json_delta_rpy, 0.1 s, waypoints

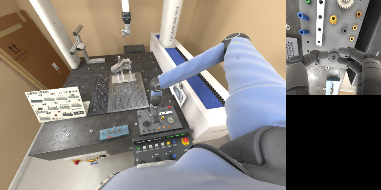R 515 -231 91, 0 1 -100, -100 3 0, 24, tips 0 -24 159, 15 22 160, -15 22 160. Base. Camera 132 -29 870, 63 -18 -75, -28 -96 0

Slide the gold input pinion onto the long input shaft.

{"arm": {"position": {"x": -3.5, "y": -82.4, "z": -10.0}, "rotation": {"roll": -0.4, "pitch": 0.2, "yaw": -2.3}, "thumb": {"thumb_x": 0.0, "thumb_y": 0.8, "thumb_z": -0.8}, "index": {"index_x": 0.0, "index_y": 0.1, "index_z": -0.1}, "middle": {"middle_x": 0.0, "middle_y": 0.1, "middle_z": -0.1}}, "base": {"forward": 0.0, "left": -0.1, "turn_left": 0.0}}
